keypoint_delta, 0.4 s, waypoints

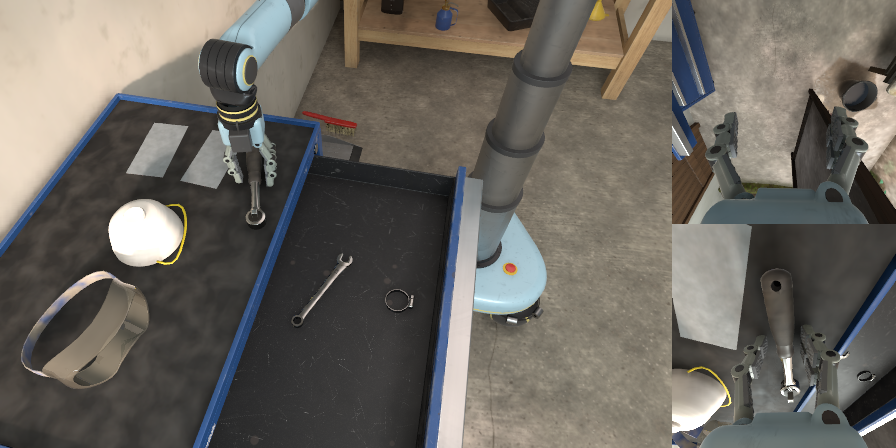R -171 637 559, -1 100 -4, 100 1 6, 44. L 517 526 197, 0 100 0, 97 0 -24, 104. Camera 755, -3 82 57, 100 3 0

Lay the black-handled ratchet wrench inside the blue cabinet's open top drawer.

R501508500538500503458500498 L501500500
